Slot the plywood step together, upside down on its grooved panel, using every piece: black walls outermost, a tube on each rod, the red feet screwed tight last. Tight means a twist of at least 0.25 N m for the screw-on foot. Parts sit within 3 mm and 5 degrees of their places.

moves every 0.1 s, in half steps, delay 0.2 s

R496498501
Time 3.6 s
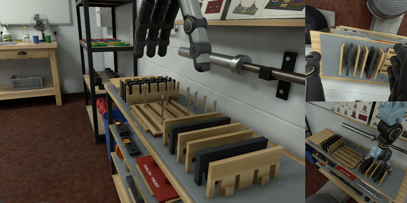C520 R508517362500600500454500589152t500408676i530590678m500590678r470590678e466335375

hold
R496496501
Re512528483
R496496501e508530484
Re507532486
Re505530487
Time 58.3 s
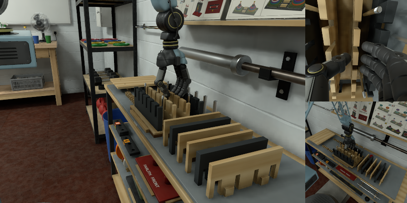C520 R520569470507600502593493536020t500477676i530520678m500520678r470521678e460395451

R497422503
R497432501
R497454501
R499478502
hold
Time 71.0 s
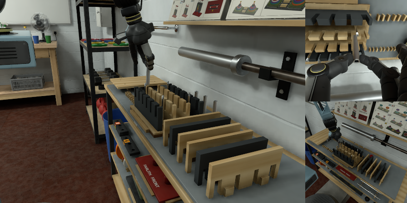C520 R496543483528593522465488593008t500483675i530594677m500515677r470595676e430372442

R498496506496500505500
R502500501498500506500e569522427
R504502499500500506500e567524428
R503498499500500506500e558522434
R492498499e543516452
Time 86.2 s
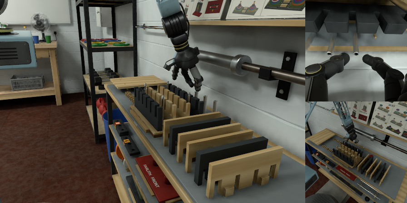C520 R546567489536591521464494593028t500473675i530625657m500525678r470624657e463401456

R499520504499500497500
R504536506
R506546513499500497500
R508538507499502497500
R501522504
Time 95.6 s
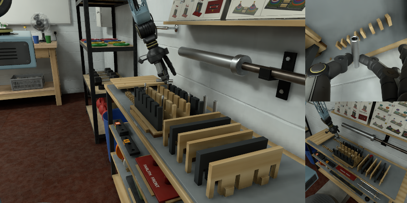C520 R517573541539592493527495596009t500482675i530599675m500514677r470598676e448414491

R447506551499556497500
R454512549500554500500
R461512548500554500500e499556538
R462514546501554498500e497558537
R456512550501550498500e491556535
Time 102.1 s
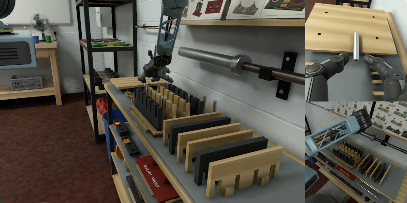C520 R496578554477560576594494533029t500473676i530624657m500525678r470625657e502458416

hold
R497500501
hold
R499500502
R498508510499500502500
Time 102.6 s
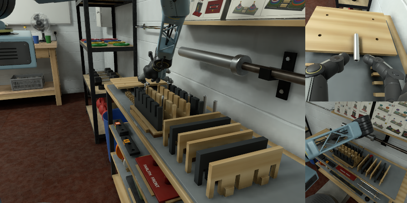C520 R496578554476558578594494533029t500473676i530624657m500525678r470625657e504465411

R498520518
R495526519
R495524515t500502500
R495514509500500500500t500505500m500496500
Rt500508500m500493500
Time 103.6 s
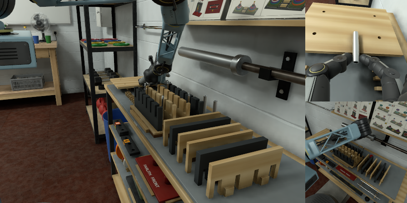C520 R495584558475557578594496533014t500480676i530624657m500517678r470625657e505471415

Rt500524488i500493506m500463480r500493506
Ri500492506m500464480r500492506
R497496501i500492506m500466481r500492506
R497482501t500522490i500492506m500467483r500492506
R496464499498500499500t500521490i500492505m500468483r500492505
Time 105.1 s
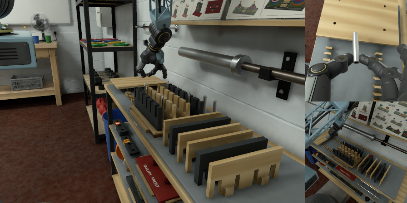C520 R493565542479582553591496542008t500483675i530596675m500515677r470596676e489425429

R516442432463490478500e431416520
R521436425460490475500e419416528
R522430421458490474500
R524432417458490474500
R527438414458488474500
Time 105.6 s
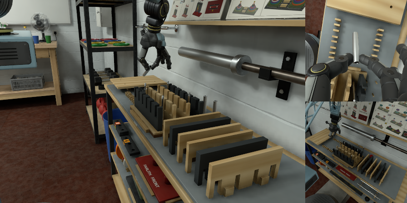C520 R498551524492596525586494551008t500483675i530595676m500515677r470594676e468399438

R535452411461486473500
R541462406465486472500
R544474403469484474500
R548480403471484475500
R548486403471484475500
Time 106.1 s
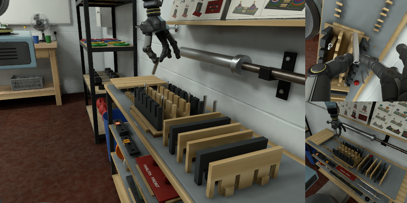C520 R507539500513599496578492562008t500483675i530595676m500515677r470594676e446383445

R548488403474484473500e496498505
R546490402475482476500
R549494401476482478500
R550502403477482481500
R550504405479484482500
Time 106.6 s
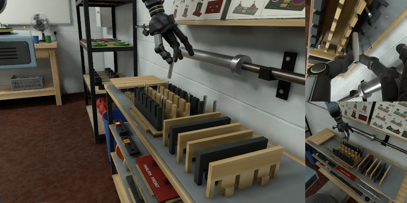C520 R521536475534592479566492574008t500483675i530595676m500515677r470594676e438378447

R542506415482486485500
R534506429485488488500
R522514453490490492500
R509522476493494495500
R501520492497498497500
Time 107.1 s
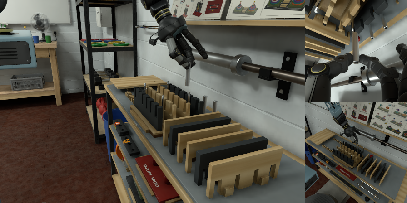C520 R533537453548583472556496583008t500483675i530595676m500515677r470594676e438379450

hold
hold
hold
R494504504e530516494
R493510506
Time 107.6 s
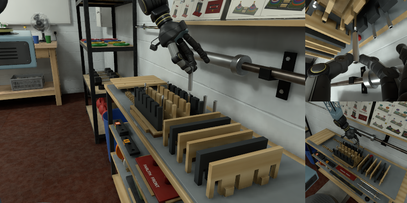C520 R533540451549582471554497584008t500483675i530595676m500515677r470594676e440381453

R495512502
R496510501
R496508501
R496506501
R496504501
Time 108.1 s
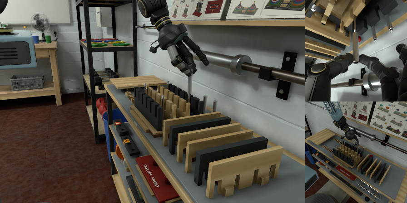C520 R533543452550582471554497584008t500483675i530595676m500515677r470594676e441383454

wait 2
R497498503
R497500503
R497514501
R496530501500498500500
R497536501501492504500
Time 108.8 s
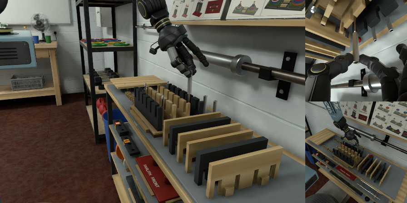C520 R533544452550582471554497584008t500483675i530595676m500515677r470594676e442383455

R496534501503484510500m500469484
R499526496506474517500
R498522495507466522500
R499518496507468522500
R497516497506472517500
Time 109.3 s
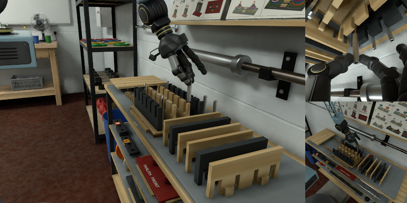C520 R533552452547586478546499589008t500483675i530595676m500515677r470594676e447387455

R496514499507476515500
R494514498505478515500
R496514499505480515500e566522396
R496514499506480513500e565528392
R496512499504480512500e565532385
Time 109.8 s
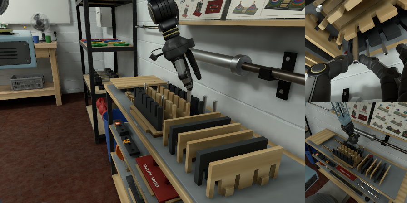C520 R534556451536593492523499597008t500483675i530595676m500515677r470594676e453387443

R496514499504480512500e568538378
R496516499505480515500e567544375
R496516499505478515500e565550375
R496512499505478515500e562554376
R499516497506474517500t500520491m500468483e566566373
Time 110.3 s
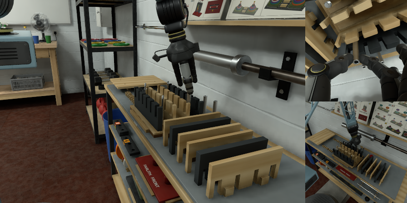C520 R534559451526596502506497600008t500483675i530595676m500515677r470594676e462389423

R501520498507468522500e566578371
R501524498508464524500e568594365
R501524498508464524500
R501522498509468522500
R500520500508474518500
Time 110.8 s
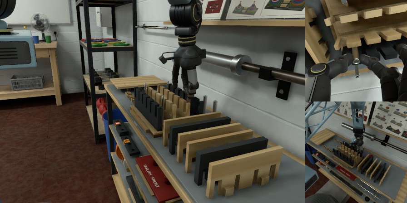C520 R534564450509599511481491598008t500483675i530595676m500515677r470594676e472400399

R497522501505484510500
R496524501502492505500t500517493m500471485
R495518502t500508497m500486494
R497506501t500499500m500499500
Rm500500499
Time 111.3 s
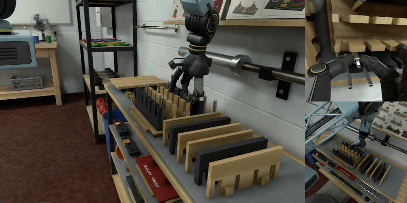C520 R534570450493598516464482592008t500484675i530595676m500515677r470594676e480414384

Rt500499500m500500499
Rt500499500
Rt500498500i500501500m500501500r500501500
Rt500493500i500506497m500505500r500505497
Rt500491500i500512494m500508500r500515492
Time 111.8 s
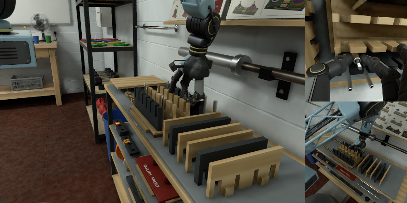C520 R535571450493598518465481592013t500482675i530595675m500518678r470595676e481416382

Rt500494500i500518490m500506500r500523486
Ri500518488r500522485
Rt500499501i500515489
Ri500511491r500507494
hold
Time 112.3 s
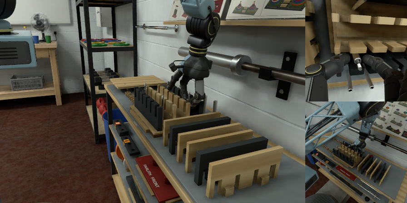C520 R534571450493598517465482592027t500474675i530613666m500525678r470617663e481415383

R497496503i500504497
R497484503r500501499
R497466501
R497440501
R499420504499500497500
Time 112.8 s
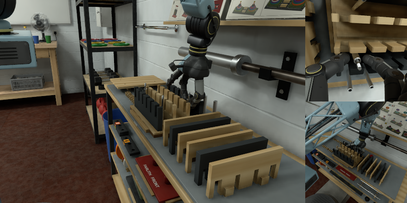C520 R534570450493598517465482592028t500473676i530625657m500525678r470624657e480415384

R508428520500500487500
R519452541503502475500
R527480555503504467500
R530492558503506463500e501488560
R525500549503504467500
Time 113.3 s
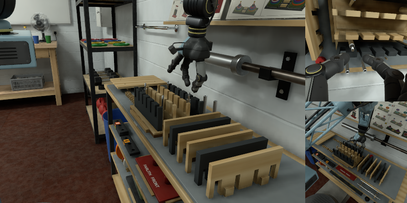C520 R537555454501598517464484592028t500473676i530625657m500525678r470624657e472403386

R518502538503502475500
R512502530501502479500
R513504528501502481500
R511508529502502484500
R512520526500500487500
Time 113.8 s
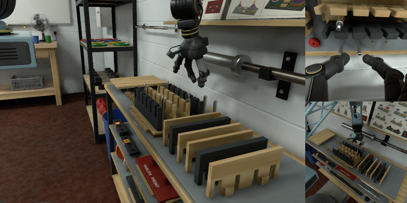C520 R544555464525595519464491593028t500473676i530625657m500525678r470624657e468395406

R515532523500500489500
R517540523499502491500
R516540521501502492500
R513540516
R508532507499500497500
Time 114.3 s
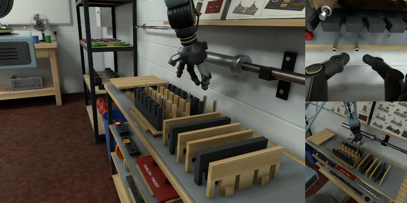C520 R549561470535591520464493593028t500473676i530625657m500525678r470624657e467396430

R501518503
R495506502
hold
hold
R500518506
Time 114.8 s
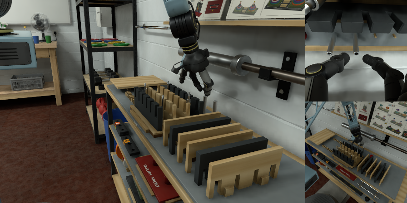C520 R552567472537591520464494593028t500473676i530625657m500525678r470624657e469400440

R505534510499500497500
R509542512
R507536511
R503520503
R497510503
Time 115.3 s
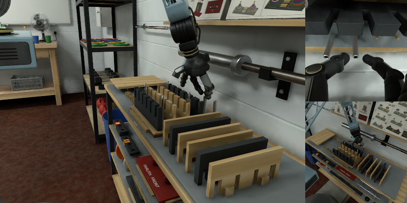C520 R554572474538590520464494593028t500473676i530625657m500525678r470624657e471405446

hold
Rt500502500m500499500
Rt500505500m500495500
Rt500505500m500492500
Rt500505500m500490500
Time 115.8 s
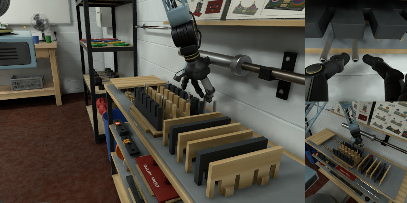C520 R555574474538590520464494593028t500474676i530625657m500525678r470624657e472407448

Rt500505500m500496500
Rt500505500m500496500
Rt500505498i500499501m500493497r500499501
Rt500515494i500495504m500476489r500496504
R493498502t500524488i500493506m500463479r500493506
